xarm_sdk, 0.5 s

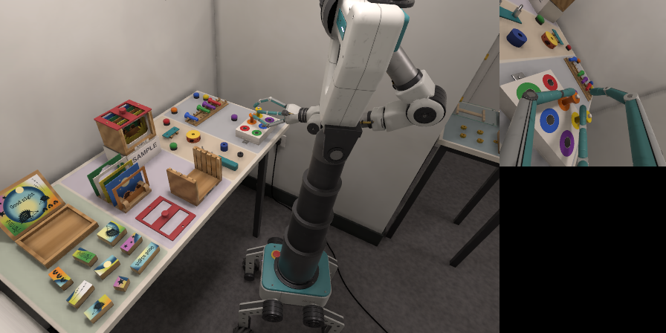R 243 -432 901, 90 -37 -25, -22 -85 47, 35, tips 0 -25 199, 20 12 199, -21 12 199. Base. Camera 180 680 1595, 5 -74 -68, -99 -11 4
arm.set_servo_cartesian([242.7, -432.1, 900.6, 117.5, -57.7, 43.8])
arm.set_gripper_position(172)
arm.move_thumb(0.0, -24.6, 198.9)
arm.move_index(20.3, 12.1, 199.3)
arm.move_middle(-20.7, 12.3, 199.4)
base.move(0.0, 0.0, 0.0)

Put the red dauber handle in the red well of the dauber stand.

arm.set_servo_cartesian([314.6, -473.7, 907.8, 135.5, -50.9, 27.1])
arm.set_gripper_position(174)
arm.move_thumb(0.0, -24.6, 199.9)
arm.move_index(20.9, 12.3, 199.2)
arm.move_middle(-20.9, 12.3, 199.4)
base.move(0.1, -0.1, 0.0)
